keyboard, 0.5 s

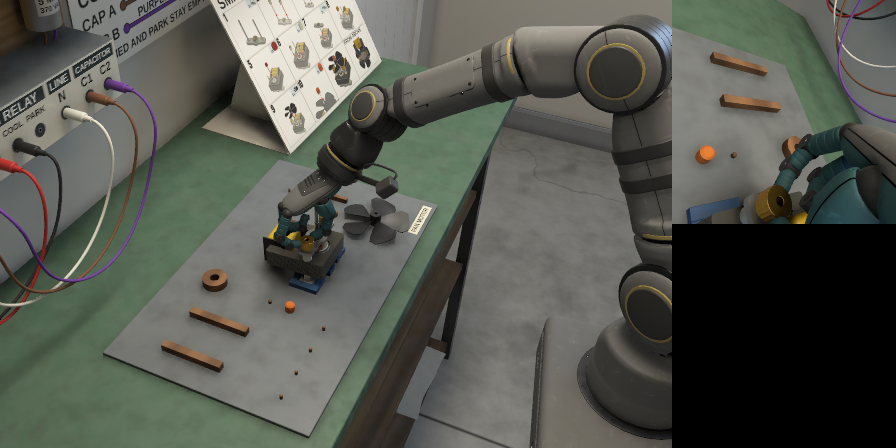R -22 674 777, 3 100 -2, -97 2 -25, 6, tips 9 26 91, 19 51 92, 6 37 59. Base. Camera 1608, 2 63 77, 100 -3 0

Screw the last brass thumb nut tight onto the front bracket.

> z3 thumb 2 -8 2 index -3 9 3
